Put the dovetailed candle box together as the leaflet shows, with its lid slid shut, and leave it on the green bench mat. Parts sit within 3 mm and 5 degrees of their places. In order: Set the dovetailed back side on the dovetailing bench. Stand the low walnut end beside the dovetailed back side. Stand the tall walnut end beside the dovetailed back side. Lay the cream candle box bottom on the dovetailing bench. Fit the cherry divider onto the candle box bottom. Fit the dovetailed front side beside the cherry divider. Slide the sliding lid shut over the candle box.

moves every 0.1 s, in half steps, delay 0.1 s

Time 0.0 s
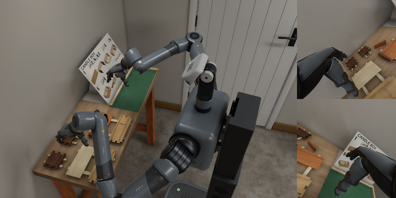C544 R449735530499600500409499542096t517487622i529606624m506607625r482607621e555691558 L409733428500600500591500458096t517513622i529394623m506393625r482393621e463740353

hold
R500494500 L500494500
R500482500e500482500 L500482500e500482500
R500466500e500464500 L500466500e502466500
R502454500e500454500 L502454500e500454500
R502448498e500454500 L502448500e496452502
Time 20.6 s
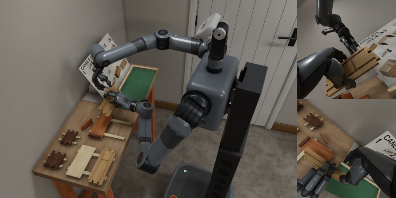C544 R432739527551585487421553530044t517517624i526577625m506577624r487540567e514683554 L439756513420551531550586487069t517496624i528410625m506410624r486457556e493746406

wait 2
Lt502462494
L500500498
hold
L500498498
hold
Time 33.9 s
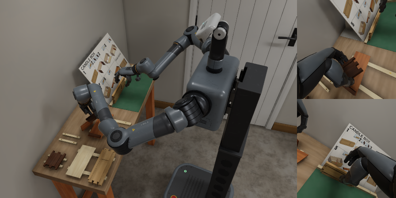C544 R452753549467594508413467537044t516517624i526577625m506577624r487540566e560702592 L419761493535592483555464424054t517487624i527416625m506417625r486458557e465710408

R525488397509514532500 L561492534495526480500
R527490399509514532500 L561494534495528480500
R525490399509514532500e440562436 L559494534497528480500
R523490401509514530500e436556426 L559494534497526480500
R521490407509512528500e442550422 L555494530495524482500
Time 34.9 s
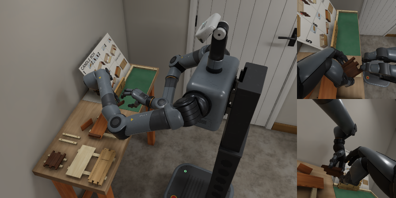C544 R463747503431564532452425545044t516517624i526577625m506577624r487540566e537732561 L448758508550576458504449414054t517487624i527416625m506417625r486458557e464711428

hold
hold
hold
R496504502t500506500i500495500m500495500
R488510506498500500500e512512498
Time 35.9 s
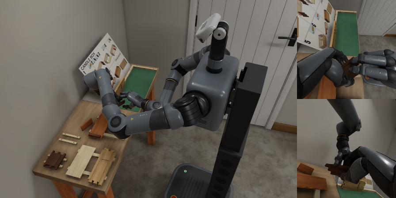C544 R454754507429564531453425546025t516526624i525567625m506567624r487540566e540735560 L447758508550576458504449414054t517487624i527416625m506417625r486458557e464711428

R486514506t500505500i500495500m500495500
R494506502t500505500i500495500m500495500
R498502500t500505500i500495500m500495500
R500500500t500505500i499495500m500495500
Rt500506500i499494500m500495500
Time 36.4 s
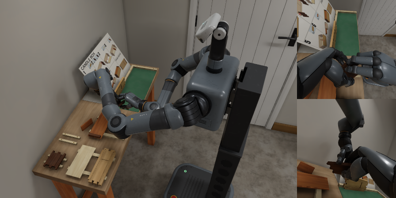C544 R452756507429564530453425546010t516533624i525560625m506559625r487540566e540735560 L448758508550576458504449414054t517487624i527416625m506417625r486458557e464711428

Rt500501500i499494500m500497500
Rt501505498i500498499m500498499
Rt502513495i500495497m500495497r500500498
Rt502521493i499492496m500492496r500500497
Rt502521492i499490496r500500497
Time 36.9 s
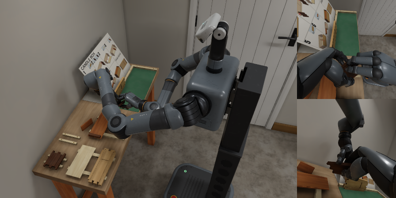C544 R452756507429564531453425546006t516535623i524558624m506558624r487540565e540735560 L448758508550576458504449414054t517487624i527416625m506417625r486458557e464711428

Rm500491496r500500497
Rt503519493r500500497
Rr500500497
Rr500500497
hold
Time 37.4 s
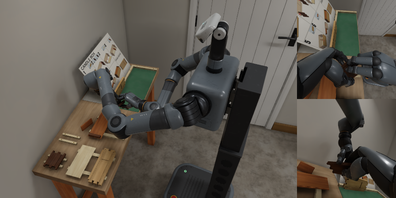C544 R452756507429564531453425546006t516536623i524558624m506558624r487540560e540735560 L448758508550576458504449414054t517487624i527416625m506417625r486458557e464711428

Rr500501498
hold
hold
R502498500r500501499
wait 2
Lt501484497i499509499m500508499
L500500500t500494500i500503500m500503500
Lt500501500i500499500m500499500
Lt500501500i500499500m500499500
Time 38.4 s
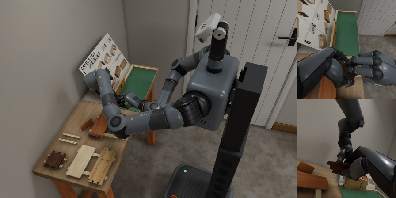C544 R452756507429564531453425546006t516536623i524558624m506558624r487542557e540735560 L448758508550576458504449414056t517488624i527416625m506417625r486458557e464711428

Lt500501500i500498500m500498500
Lt500502500i500498500m500498500
Lt500506500i501495500m500495500r500501502
Lt500512500i501490500m500490500r500501505
Lt500514500i501487500m500487500r500502506
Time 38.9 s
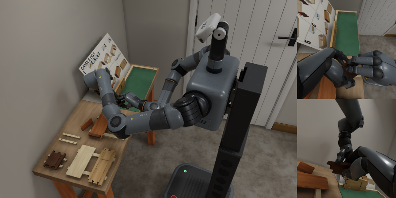C544 R452756507429564531453425546006t516536623i524558624m506558624r487542557e540735560 L448758508550576458504449414066t517494624i527411625m506412625r487458558e464711428

Li501492500m500491500r500501506
Lr500501505
Lt500501500
L500498500r500500502
L496492504
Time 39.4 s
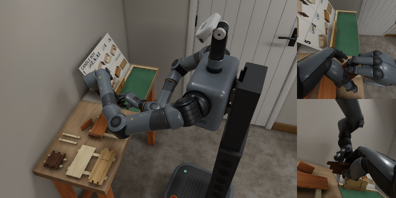C544 R452756507429564531453425546006t516536623i524558624m506558624r487542557e540735560 L448758508550576458504449414089t517506624i528401625m506401625r487460566e464711428

L490484510
L478468517
L467458519500498502500
L450462499500490508500
L437476474502484512500
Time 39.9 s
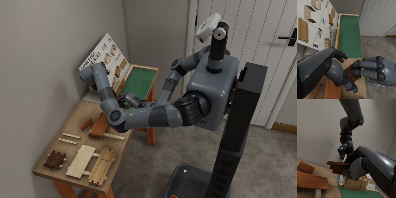C544 R452756508429564530453425546006t516536623i524558624m506558624r487542557e540735560 L440750511549577459508449414088t517506624i528401625m506401625r487460566e463706433

R502502500496504502500 L435494450504478516500e493488450
R504502502490508504500 L438510434503474518500
R506504510484512506500 L442518430503474518500
R509508518478518509500 L444518434505476518500
R513510524474522509500e514520488 L444518438505476518500
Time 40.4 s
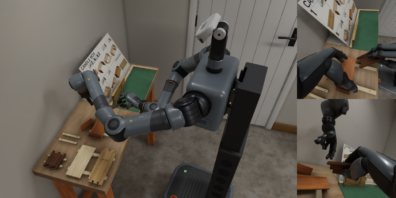C544 R453757509429564530459428556006t516536623i524558624m506558624r487542557e542737559 L424751497545585471533455417088t517506624i528401625m506401625r487460566e462705420

R513510524472522511500e514518488 L444518436503476518500
R511510522472522511500e522526483 L444516434503476520500
R513510522472524511500e537540471 L442518434503474520500
R513508522472524511500e547548461 L444518434503474518500
R513510522470524511500e543542461 L444518434503476518500
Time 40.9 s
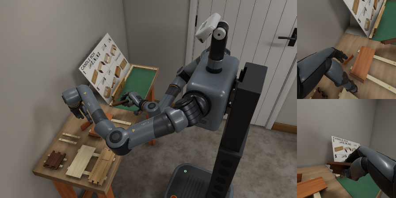C544 R456760516429565527483446582006t516536623i524558624m506558624r487542557e551748552 L406757477533593485561466428088t517506624i528401625m506401625r487460566e466706402

R513510522472522511500e541536461 L444518436505476518500
R511510522472522511500e545536453 L444518436505476518500
R511510522472524511500e541532451 L444518434503476518500
R513510524472524511500 L444518434503474520500
R513510524472522511500 L444518436503474520500
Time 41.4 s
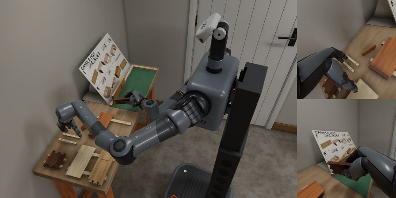C544 R459763522428565525506470595006t516536623i524558624m506558624r487542557e561756540 L390762459519598494581481444088t517506624i528401625m506401625r487460566e471707392

R511512524472522511500 L442518436503474518500
R509516524472524511500 L444518436505476518500
R505524528472524511500 L446520435503476518500
R493544532478518509500 L450518441503478518500e506504492
R481560537486510506500 L457514451502482516500
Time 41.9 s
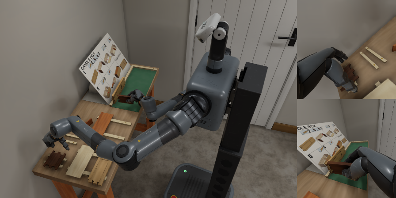C544 R460770530427564523528497596006t516536623i524558624m506558624r487542557e565758535 L374767442504600500593497464088t517506624i528401625m506401625r487460566e473709389

R481552531494506502500 L471510465500486510500
R487536518498502500500 L483506480500492506500
R492516506 L492502492500496504500
R500504502
hold
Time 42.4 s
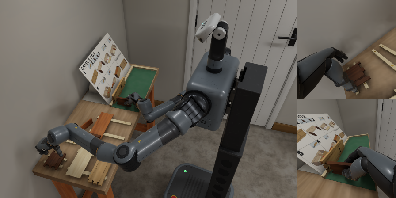C544 R457778534426564523530500595006t516536623i524558624m506558624r487542557e565758535 L369769437498600501596502471088t517506624i528401625m506401625r487460566e474710389

hold
hold
hold
R492502502m500490495r500501499 L500508500
R486506502502500498500 L500518500
R484508502 L500536500
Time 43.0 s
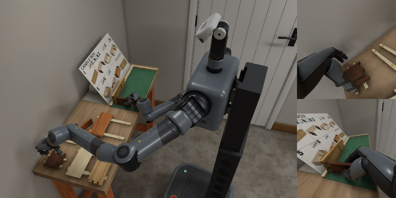C544 R456779535427564524530499595006t516536623i524558624m506558624r486543556e563758535 L369771437498600501596502471088t517506624i528401625m506401625r487460566e474711389

R486508502 L500548500
L500548500
L502542500
L502530498
L502520500
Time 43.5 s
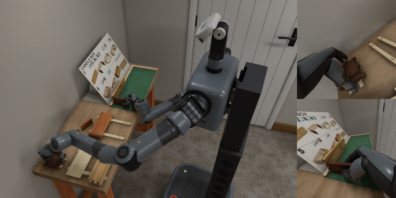C544 R454780535427564524530499595006t516536623i524558624m506558624r486543556e562757534 L370782437498600500596502471088t517506624i528401625m506401625r487460566e474716392

L500510500
hold
R500500502
Re496500508
R500500500
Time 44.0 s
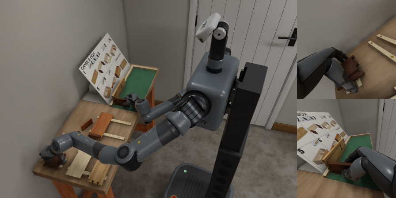C544 R454780535427564524530499595006t516536623i524558624m506558624r486543556e562757534 L369784437498600500596502471088t517506624i528401625m506401625r487460566e474716393

hold
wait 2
Lt500498500i500503500m500502500
R498500500 Lt500496500i500505500m500504500
R494500502502498500500 Lt500496500i500505500
R490500502 Lt500497500i500505500m500504500
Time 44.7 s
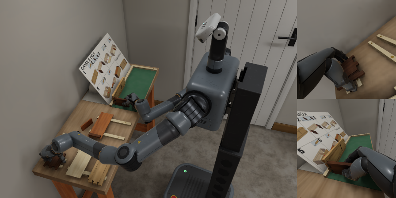C544 R453780535427564524529498596006t516536623i524558624m506558624r486543556e561757535 L369783437498600500596502471081t517502624i528406625m506404625r487460566e474717393

R490500504500500500500 Lt499497500i500505500m500504500
R492500504500502500500 Lt499497500i500505500m500504500
R492500504500502500500 Lt500497500i500505500m500505500
R490500504 Lt500502500i500501500m500505500
R492500502 Lt500501500i500501500m500500499
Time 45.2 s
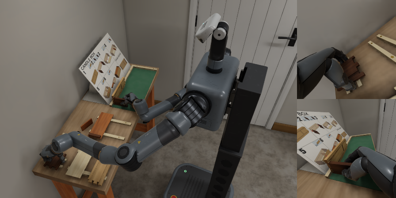C544 R451780536427564524530498595006t516536623i524558624m506558624r486543556e559757535 L369783437498600501596502471074t517501624i528410625m506410625r487460566e474717393

R496500502 Lt500491501i500504501m500502500r500500499
R500500500 Lt501481500i499508500m500505499r500500497
Lt501477500i499511500m500510499
Li499512500m500511499r500500497
Li499513500m500512499r500500497
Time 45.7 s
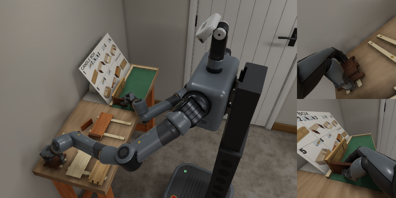C544 R450780536427564524530498595006t516536623i524558624m506558624r486543556e559757535 L370783437498600501596502471071t516498624i527411625m506410624r487460563e474717393

Lm500511499r500500497
Li499512500r500500497
Rt501511496i500494498m500494497 L500496500
Rt500502500i500499500m500499500 L500484500r500499497
Rt500499500i500501500m500501500 L500462502
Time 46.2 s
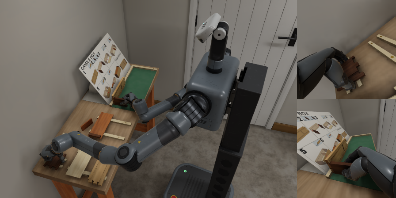C544 R450780536427564524530498595007t516535624i524558625m506558624r486543556e559757535 L370782437498600500596502471071t516498624i527411625m506411625r487460559e474716392

Rt500499500i500502500m500502500 L504434506502502502500
Rt500499500i500502500m500502500 L512418518502506504500t502479500r500499499
Rt500498500i500503500m500503500 L527418535506512510500
R504496500t501493500i501507500m500507500r500499503 L540430555510516514500
R514488498t501488500i501512500m500512500r500498506 L550448569512522518500
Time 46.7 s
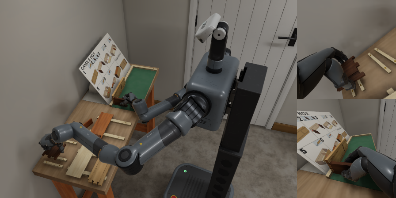C544 R451780536427564524530498595016t516531624i525563625m506563624r486543557e559757535 L375763444491599506593511463071t517498624i527411625m506411625r487458557e477710383

R530476491t500486500i501514500m500514500r500497507 L556462578513524520500
R548460485r500499506 L558468580515526520500
R556444482498498500500r500500504 L558470580517526520500e518508484
R548430487490492502500m500502500r500500503 L558472580515526520500
R528428497484486504500e527504519 L558472580515526520500
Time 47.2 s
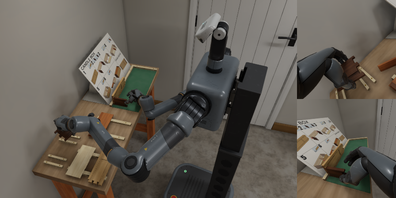C544 R462767532426564520527501596043t516517624i526577625m506577624r487540566e568759536 L390753467475594522577533446071t517498624i527411625m506411625r487458557e483712378

R498434510478480505500e513498524 L558470582515526520500
R477444519474476505500e503496520 L556472580515524520500
R471446521472476507500e499494518 L554472581515524520500
R471444519472476507500e492494516 L556472580515526520500
R471444519474476507500e488494512 L556470580517526520500
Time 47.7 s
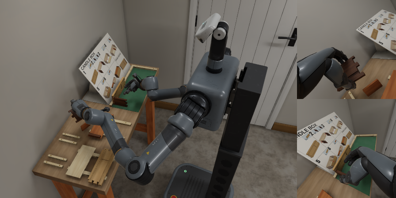C544 R458752535422562492508523597044t516517624i526577625m506577625r487540567e569758541 L404746488466586540557552436071t517498624i527411625m506411625r487458557e485720379

R471446521474476509500e484494512 L556472580517526520500
R471446521474476509500e480492513 L556472580515526520500
R471446521474476507500e474490511 L554472581515526520500
R471446519472476507500e468488509 L554470581515526520500
R472448517472478507500e468484517 L552472579515524520500
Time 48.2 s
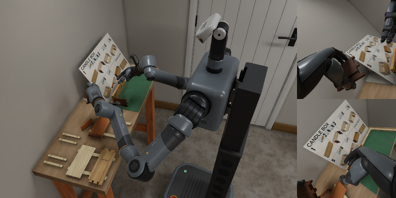C544 R449736540425549456481549585044t516517624i526577625m506577625r487540567e562755545 L421736513464570561526571434071t517498624i527411625m506411625r487458557e485730389

R472452517476478507500e471480527 L550474573515522520500
R476460517480480505500e473482523 L544480561510520516500
R484470510486486504500e480488511 L529484543508514510500
R492482504492494502500 L517490526506508506500
R498492500496498500500
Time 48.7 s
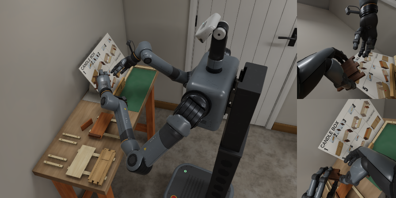C544 R444726542431537438467560573044t516517624i526577625m506577625r487540567e556752549 L430731528466560572508578439071t517498624i527411625m506411625r487458557e483734397

hold
R500500500 L500498498500502500500
hold
hold
hold
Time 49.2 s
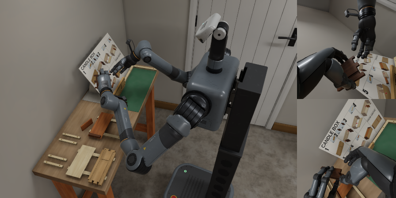C544 R444725542431537437467561572044t516517624i526577625m506577625r487540567e556751549 L431730528466559573506579439071t517498624i527411625m506411625r487458557e483734398

L502500500
hold
hold
L500500500
R500502502 L500500502
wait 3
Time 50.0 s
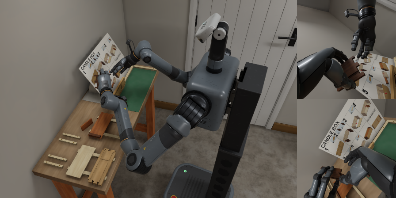C544 R444726542431537437467561572044t516517624i526577625m506577625r487540567e556751549 L431731528466559573506579439071t517498624i527411625m506411625r487458557e483734398

R494502494t501506500i500495500m500496500
R488506488m500495500
R475510477t500506500i500495500m500495500
R465514469500498500500t500505500i500495500m500495500e484490508
R465516469t500505500i500495500m500495500e487486520 Lt500479500r500499499
R471518475t500505500i500495500m500495500e488490510
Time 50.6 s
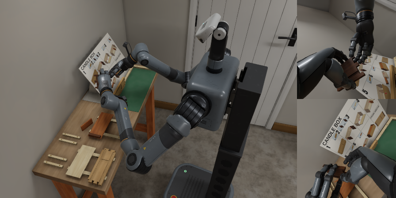C544 R438728537432537437467561572029t517525624i526569625m506570625r487540567e552749550 L431731528466559573506579439071t517498624i527411625m506411625r487458557e483734398

R479512481t500505500i500495500m500495500
R486508484t500505500i500495500m500495500
Rt500505500i499495500m500495500
R498500498t500505500i499495500m500495500 Lt502478500
R500500500t500506500i499494500m500495500
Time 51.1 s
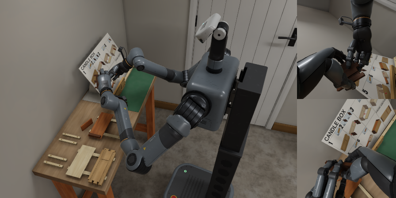C544 R433731533432537437467561572015t517531624i525562625m506563625r487540567e551749549 L431731528466559573506579439071t515498624i527411625m506411625r486457556e483734398

Rt500500499i499494500m500495500
Rt500499499i499494500m500495500
Rt500502499i500498499m500500499
Rt501512497i500496498m500498498r500500499
Rt502520494i500494497m500495497r500500497
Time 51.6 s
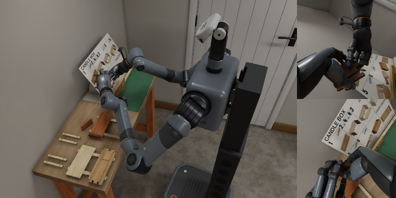C544 R433731533432537437467561572009t517532624i524556625m506557624r487540567e551749549 L431731528466559573506579439070t516498624i527411625m506411625r486457556e483734398

Rt503523492i499490496m500492496 Lt503478500
Ri499489496r500500497
Rt503520493r500500497
Rr500500497
Rr500500497
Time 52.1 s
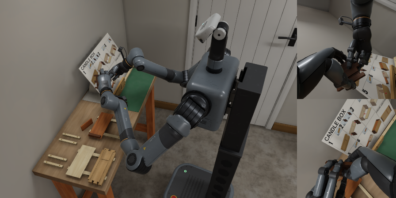C544 R433731533432537437466561572006t516535623i524557625m506557624r487540561e551749549 L431731528466559573506579439071t517498624i527411625m506411625r486457556e483734398

hold
Rr500501497 Lt501484500i499509500m500508499
Lt500494500i500503500m500503500
Lt500501500i500499500m500499500
Rm500492497r500501499 Lt500501500
Lt500501500i500498500m500498500
Lt500501500i500497500m500497500
Lt500505500i501493500m500493500r500501502
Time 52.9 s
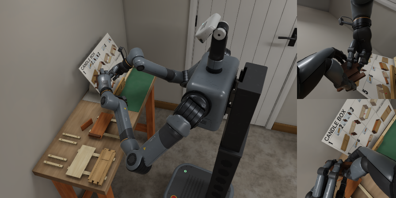C544 R433731533432537437467561572006t516535623i524557625m506558624r487542557e551749549 L431731528466559573506579439075t517501624i528410625m506409625r486457556e483734398

Lt500510499i501488500m500488500r500501505
Lt500508499r500501505
Lt500503500r500501505
Lr500501505
Lr500501505
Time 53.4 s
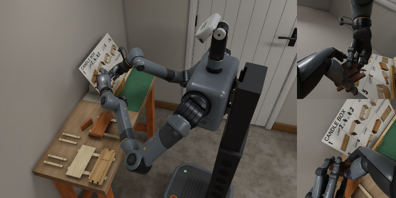C544 R433731533432537437467561572006t516535623i524557625m506558624r487542557e551749549 L431731528466559573506579439096t516510623i529398625m506397625r487459562e483734398

L502498498
L506492490
L509484478500498500500
L517470456498496498500
L520464433498496496500
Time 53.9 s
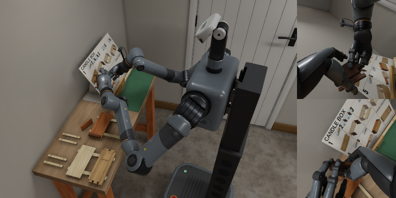C544 R433731533432537437467561572006t516535623i524557625m506558624r487542557e551749549 L432729526466559573506579439096t516509623i529398625m506397625r487460566e484733396

L506482420494488490500
R502500500 L488508416488480482500
R506504506504504498500 L476524421485476478500
R514510514508506498500 L472530425485474478500
R529520527512512498500 L470532425485474480500
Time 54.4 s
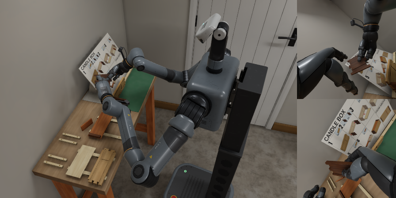C544 R434732534431538439468560573006t516535623i524557625m506558624r487542557e552749549 L430728503464571561527571435096t516509623i529398625m506396625r487460567e492725377

R543528537518516495500 L472532425483474480500
R551534545522520495500 L472532425483472478500
R553538547524522495500e552512515 L470532427485472478500
R553540549526524493500 L470532427485474480500
R553540549526524493500 L468534427483474478500
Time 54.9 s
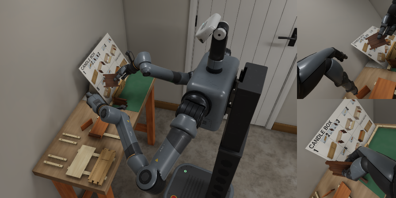C544 R446741546424551460485545588006t516535623i524557625m506558624r487542557e565753552 L422738481467585541557553437096t516509623i529398625m506396625r487460567e497718368

R553540549524522493500 L468534427483474478500
R555540548524522493500e550506509 L468532425483474480500
R555540548526524493500e550502511 L470532425483474478500
R553542549526524493500e546500507 L470532427485474478500
R551544549524524493500e546500505 L468532427485474480500
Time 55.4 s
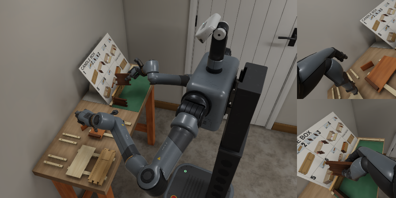C544 R462752560422562491508523597006t516535623i524557625m506558624r487542557e579755554 L414748460478595521580530447096t516509623i529398625m506396625r487460567e497708364

R549544549524522493500e542500505 L468536425483474480500
R541550549522520495500e536498505 L468538425483474478500
R529560549520518495500e526498503 L468544429485474478500
R509566546514514496500e510498504 L474558443488480484500
R493562538508508498500 L483568458492486488500
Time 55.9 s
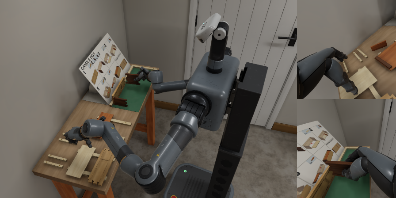C544 R472765574425564517526504597006t516535623i524557625m506558624r487542557e587754555 L406757441493600505593508465096t516509623i529398625m506396625r487460567e495704364

R487546526 L489558478496492494500
R490530514 L496538492
R496514506 L502518498
R500502500
Ri499488495r500501499
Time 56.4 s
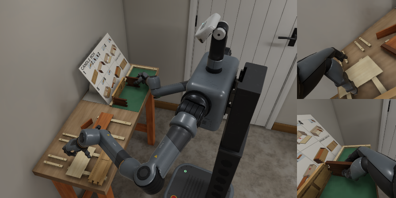C544 R470776580427564522529500596006t516535623i524557625m506558624r487542557e586754555 L404770435498600501596502471096t516509623i529398625m506396625r487460567e495710366

hold
hold
R498502500500504500500 L500508500
R494504500502506498500 L500518500
R492504502502504498500 L500536500
